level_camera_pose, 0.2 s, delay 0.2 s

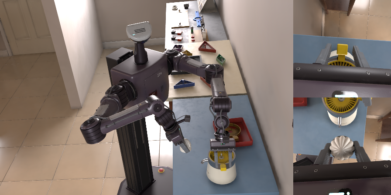R 59 1129 1282, 42 91 4, 10 0 -99, 53. L 225 1196 1207, -3 91 -41, -100 0 7, 50. Base. Camera 1348, -6 54 84, 99 11 0
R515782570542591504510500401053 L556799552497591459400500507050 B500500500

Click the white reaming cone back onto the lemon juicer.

R528784571542591504509500400043 L565786564500591459400500501050
